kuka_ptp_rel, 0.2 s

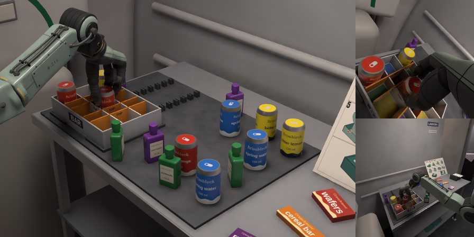R joints 10 1 109 7 -74 -9, 576 -39 950, -1 2 -100, 100 0 -1, 46, tips 19 23 149, 31 88 150, 8 87 150, -13 52 68. Torso joints 790. Camera -464 -716 1556, 80 36 -49, 40 -91 -1

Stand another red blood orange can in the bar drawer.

PTP_REL {A1 -0.03, A2 -0.14, A3 -0.29, A4 -0.01, A5 0.41, A6 -0.02}
GRIP(47.2)
SET_thumb({thumb_x -0.1, thumb_y -5.0, thumb_z 0.0})
SET_index({index_x 0.2, index_y 3.0, index_z 0.0})
SET_middle({middle_x 0.0, middle_y 3.1, middle_z 0.1})
